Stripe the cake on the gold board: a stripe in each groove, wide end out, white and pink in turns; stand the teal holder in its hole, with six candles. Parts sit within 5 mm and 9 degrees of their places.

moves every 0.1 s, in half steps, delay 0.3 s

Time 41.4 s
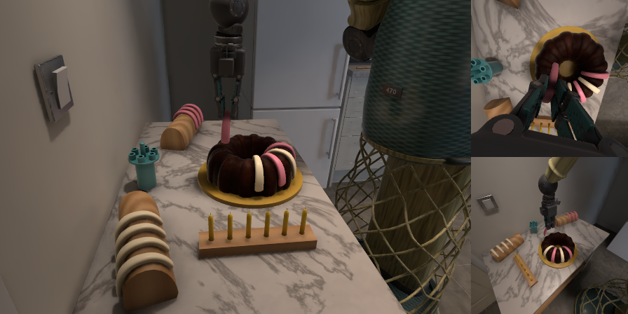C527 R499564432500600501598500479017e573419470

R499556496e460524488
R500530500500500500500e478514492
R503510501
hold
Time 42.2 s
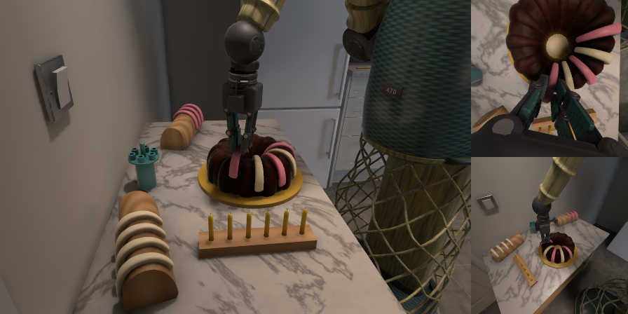C527 R504580423500600500592500460017e563426466

R502524499500498500500
R503528501
R501524504
R503516503
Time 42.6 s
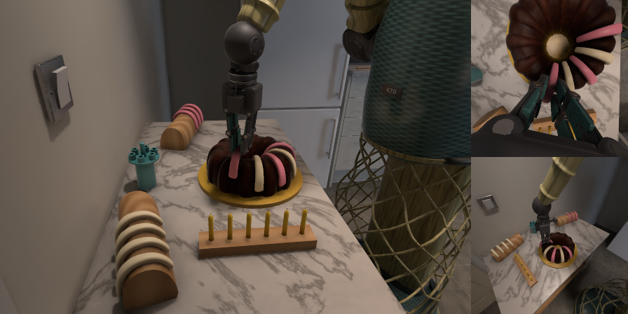C527 R505582423500600500592500461017e562427465

R503510503
R501508502
R500504500500500500510
R500500500500500500505
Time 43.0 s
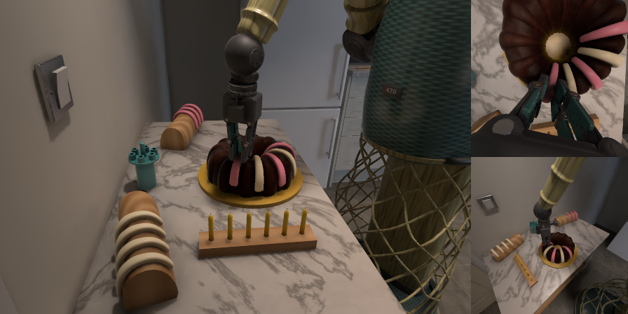C527 R505586423500600500592500461017e560429464

hold
hold
R500498500
R500486500
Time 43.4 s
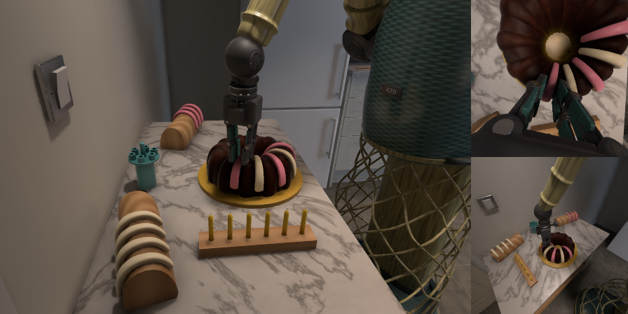C527 R505587424500600500592500461023e560430464

R499472498500498500500
R492454490500488500500
R480444479500474500503
R464458461500452500500e472496529
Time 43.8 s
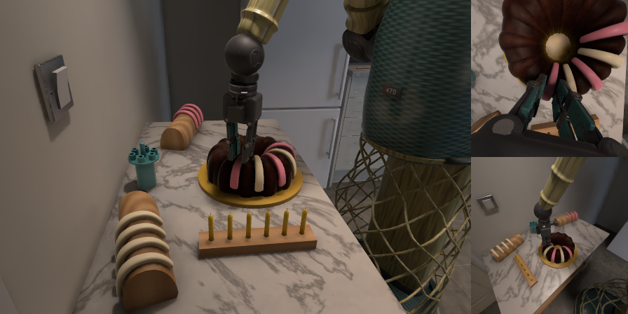C527 R505584423500600500592500462023e561428465

R451480447500434500500e442516524
R442492439500428500500e430530517
R444494439500428500500e429536515
R446494440500426500500e429540513
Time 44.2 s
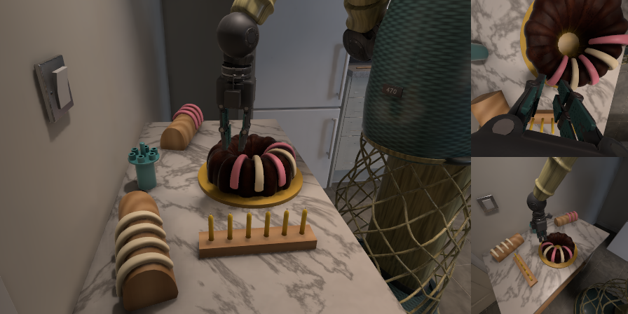C527 R497575416500600500600500495026e556427470

R447496442500426500500e430544511
R444500441500428500500e431548508
R445500438500428500500e432554506
R446500440500428500500
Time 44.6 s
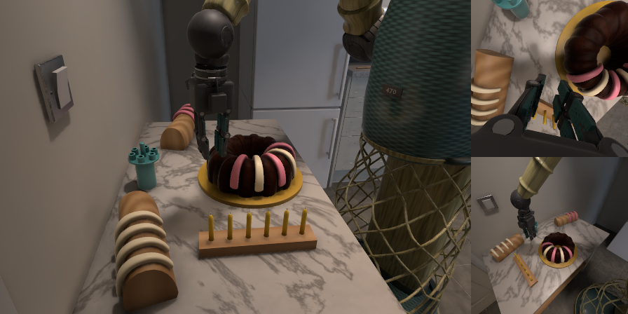C527 R485574403500600500587500550026e540436473

R446502440500428500500
R446504440498428501500
R446506440498426501500
R447510442500426500500e449578487
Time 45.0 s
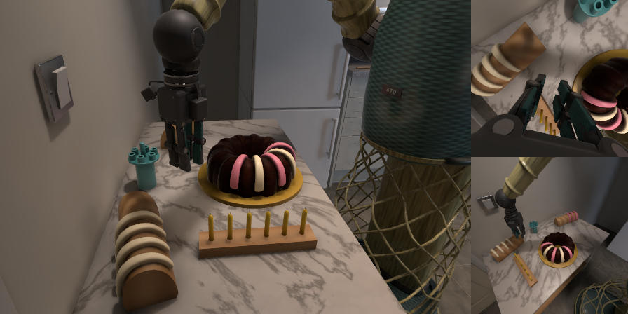C527 R472574389501600501548499588026e526449473

R447516442500428500500e454584482
R451526447498436501500e464580474
R459532453498444501500e474574473
R477532470499464503500e483554480
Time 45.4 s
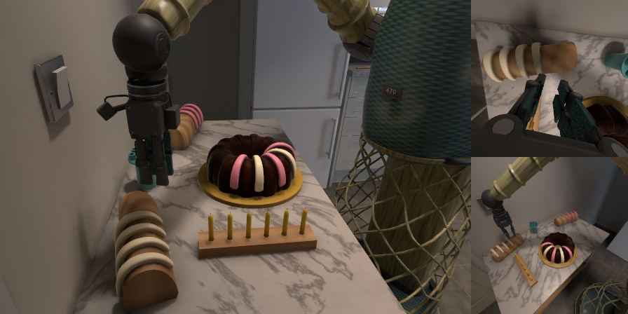C527 R460577377501600501493499600026e515467470

R493528485499486503500
R501516497
R502504499
R500500500500500500500
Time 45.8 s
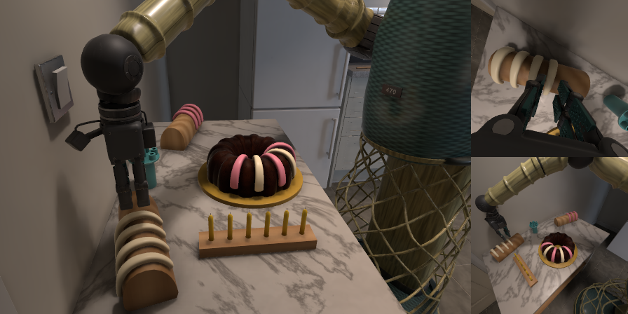C527 R454584370500600500466500594026e511479465

hold
hold
R503512501
R503524501
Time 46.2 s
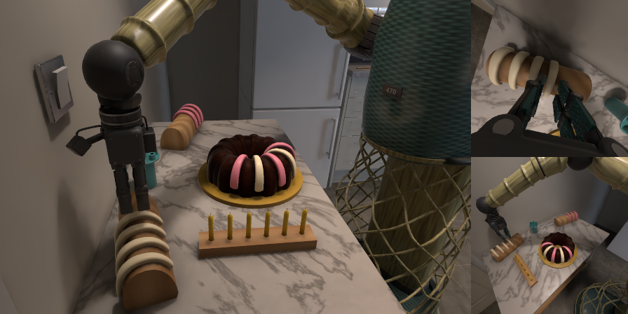C527 R454584370500600500466500594026e511479465

R500530500
R499526498
R500516500
R500508500500500500488
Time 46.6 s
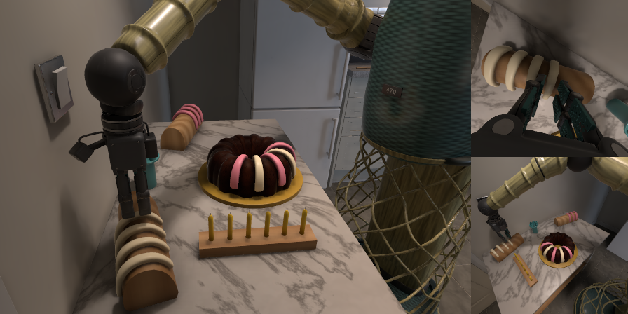C527 R454589370500600500466500594026e510481464

hold
hold
hold
R502498499
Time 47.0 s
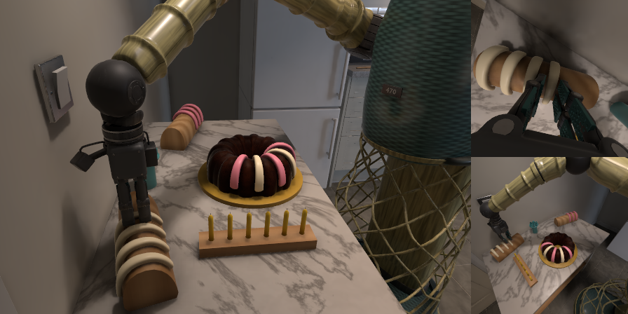C527 R454591370500600500466500594017e510483464

R502488499
R502472499
R501444502
R501418502
R504398507e512448523
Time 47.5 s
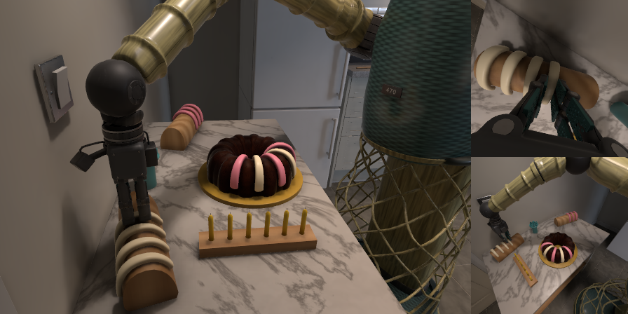C527 R454590370500600500466500594017e510481464

R515396518500498500500e512438536
R534426550500492500500e511422559
R556462580502488499500e510414581
R567484598502486499500e510418592
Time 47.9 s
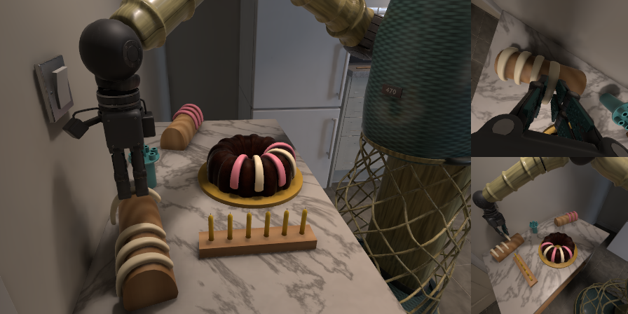C527 R454571371500600500466500594017e513469469

R567496600501486497500
R567502598501484497500
R568502597501484497500e514444586
R569506599502486499500e513452584
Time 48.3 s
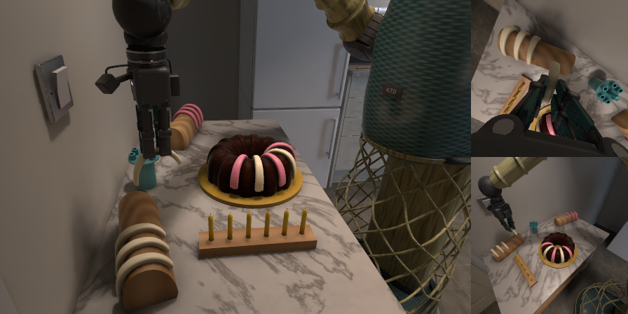C527 R465563386499600500458500591017e515455483

R567512600502486499500e514460580
R566524596501486497500e512468572
R562538589501486497500e509478558
R549554570502490499500e500492532
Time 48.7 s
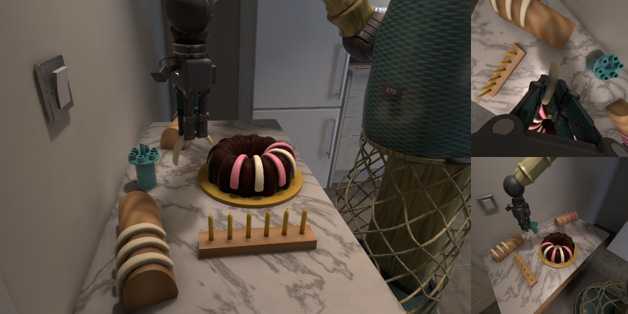C527 R482564410499600499447500585017e519440507

R533562548502494499500
R516554524502496499500
R506536506
R503516501
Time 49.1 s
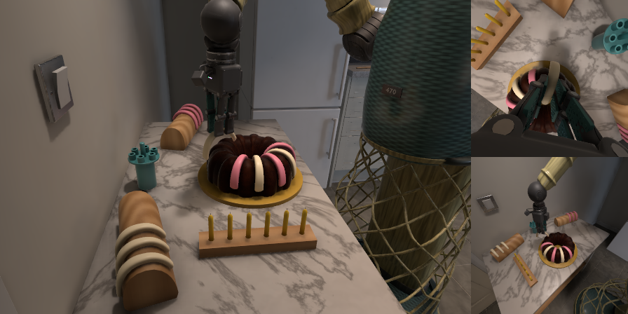C527 R494573427499600499440500580017e520437515

R501504502
hold
hold
R503512501
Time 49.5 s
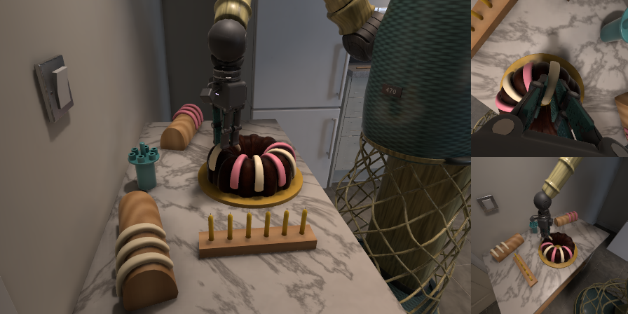C527 R495580429500600500439500579017e519439513

R503522503500502500500
R504526505
R504524505500502500500
R505518503
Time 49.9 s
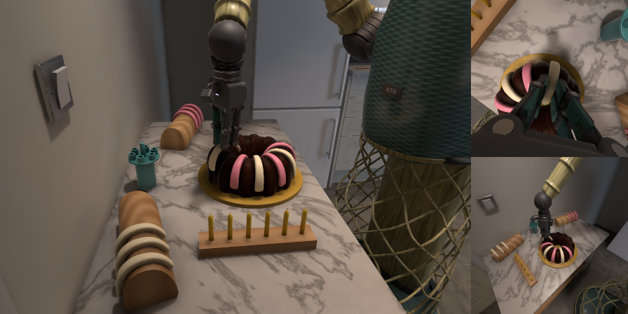C527 R496582430500600500439500579017e519439511

R503512501
R502506499
R502504499500500500510
R502502499500500500505
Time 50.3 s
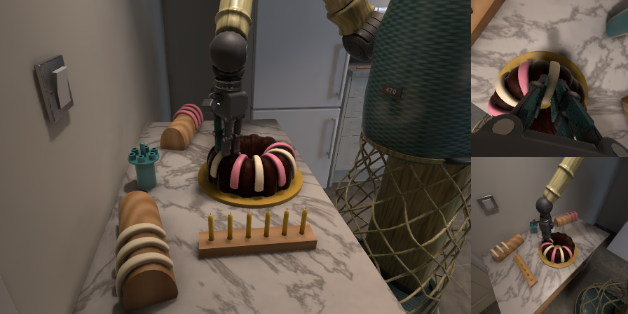C527 R496586430500600500440500580017e518440509

hold
R500498500
R500496500
R500486500e499498515
